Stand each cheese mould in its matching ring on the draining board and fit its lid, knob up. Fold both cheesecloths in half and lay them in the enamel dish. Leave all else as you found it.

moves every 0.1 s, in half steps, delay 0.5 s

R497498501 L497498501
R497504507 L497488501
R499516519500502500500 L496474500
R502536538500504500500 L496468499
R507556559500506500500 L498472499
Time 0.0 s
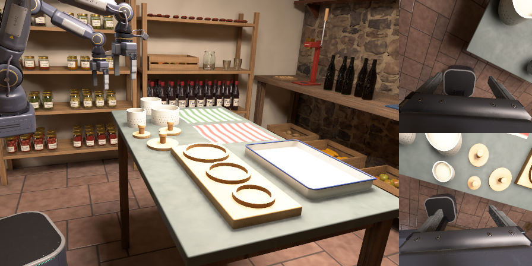C518 R431548561500600500565500424110e358469538 L383575651500600500566500425110e312483643

R509572575500508500500 L498480499
R508580583501512498494
R508580583501512498500
R508576578501510498500
R508570568501508498500 L497498501
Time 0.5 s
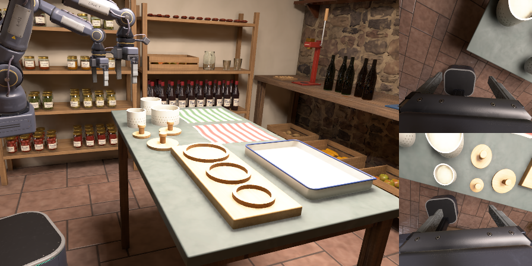C518 R431552565500600500564500423110e361470541 L382571651500600500566500425110e311482643

R505560552500506500500
R504544534500504500500
R501528520
R498514510
hold
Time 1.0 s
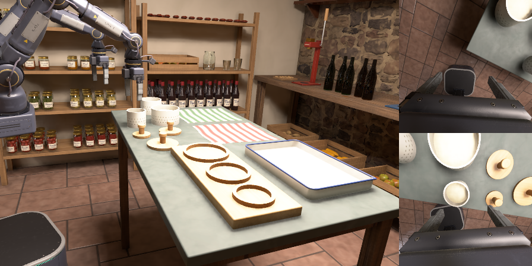C518 R435576588500600500556500417104e373477555 L383569651500600500566500424110e310481643

hold
hold
hold
hold
R496496500 L496498500
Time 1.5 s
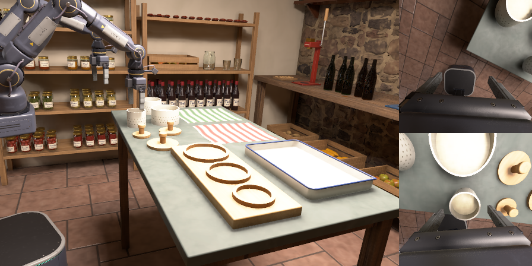C518 R436585595500600500554500416104e379483562 L383569651500600500566500424110e310481643

R496494500
L496498500
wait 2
R498514499
R497530501
R497540501
R498540499
R496534499
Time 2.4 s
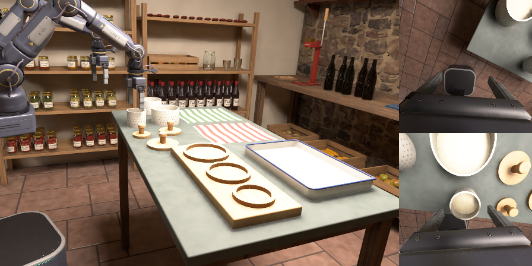C518 R436584595500600500554500416104e379483562 L382569651500600500566500424110e310481643

R497524501
R497512501
hold
hold
R496498499501500498460
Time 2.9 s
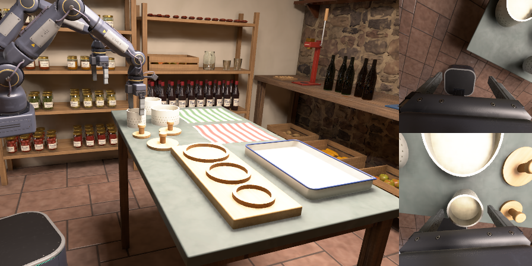C518 R436593595500600500554500416104e382486564 L382569651500600500566500424110e310481643

R496498500500500500460
R497496501500500500460
hold
R498498499500500500460
R498498499500500500460
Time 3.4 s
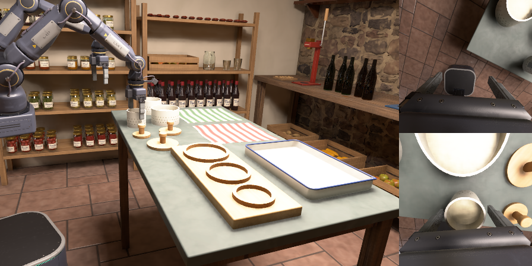C518 R436596595500600500554500416104e383487565 L382569651500600500566500424110e310481643

R498498499500500500490
R498498499500500500490
R498498499500500500490
hold
hold
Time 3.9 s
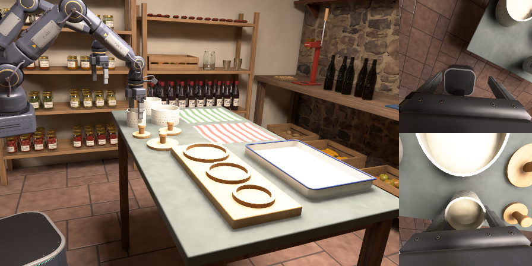C518 R436596595500600500554500416083e383487565 L382569651500600500566500424110e310481643

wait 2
R498482499
R499464497
R505440493501502498500
R510424485500504500500
R522432472500508500500
R529456464500512500500
R527476470500510500500
R516486481
R506494491499502497500
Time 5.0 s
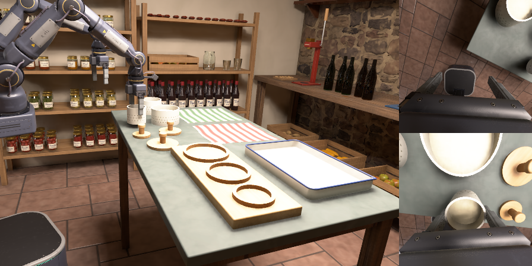C518 R437590594500600500554500416083e381485563 L382569651500600500566500424110e310481643

hold
R496496499
hold
hold
B501496498
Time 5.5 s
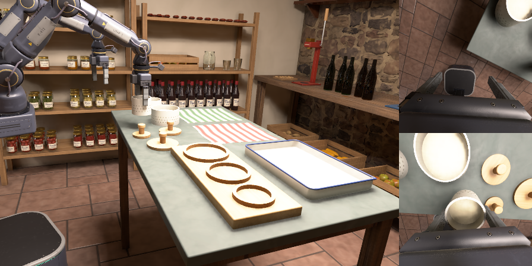C518 R443579587499600500548500412083e380483559 L382569651500600500566500424110e310481643

B503490496
B505482493
B506474490
R501498498 B508467487
B509461485
